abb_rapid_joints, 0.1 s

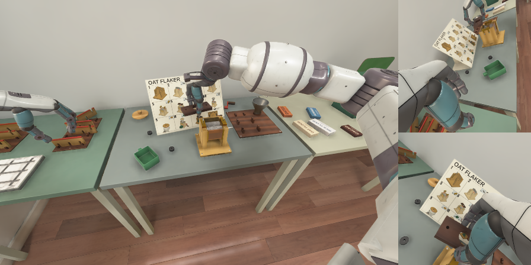R joints 107 68 -74 118 57 -76 58, 717 -320 216, 3 1 -100, 99 -11 3, 51, tips 21 20 153, 30 91 155, 6 92 154. L joints 119 49 -88 89 112 -63 -36, 791 182 224, 0 0 -100, -33 95 0, 48, tips 21 -24 153, 30 -92 155, 6 -92 154. Torso joints 432. Base. Head -30 41. Camera 210 -42 565, 65 -38 -66, -51 -86 0
T_ROB_R: MoveAbsJ [107.3,68.0,-74.0,118.5,57.5,-75.6,58.5], vmax, fine, tool0;
T_ROB_R: g_MoveTo 50.8;
T_ROB_R: Set_thumb [21.3,20.0,153.3];
T_ROB_R: Set_index [29.7,90.8,154.7];
T_ROB_R: Set_middle [5.6,91.6,154.3];
T_ROB_L: MoveAbsJ [119.4,49.4,-87.5,89.0,111.8,-62.6,-35.7], vmax, fine, tool0;
T_ROB_L: g_MoveTo 47.6;
T_ROB_L: Set_thumb [21.0,-23.7,153.4];
T_ROB_L: Set_index [29.6,-91.6,155.0];
T_ROB_L: Set_middle [6.1,-91.8,154.4];
Set_torso [432.1];
Set_base [0.0,0.0,0.0];
Set_head [-30.4,41.4];

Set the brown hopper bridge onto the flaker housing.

T_ROB_R: MoveAbsJ [106.5,72.2,-73.1,121.2,56.3,-80.0,64.5], vmax, fine, tool0;
T_ROB_R: g_MoveTo 36.2;
T_ROB_R: Set_thumb [22.5,38.7,150.8];
T_ROB_R: Set_index [29.5,79.0,152.7];
T_ROB_R: Set_middle [5.8,85.9,153.0];
T_ROB_L: Set_thumb [20.9,-23.7,153.4];
T_ROB_L: Set_index [29.6,-91.9,154.7];
T_ROB_L: Set_middle [6.0,-91.1,154.0];
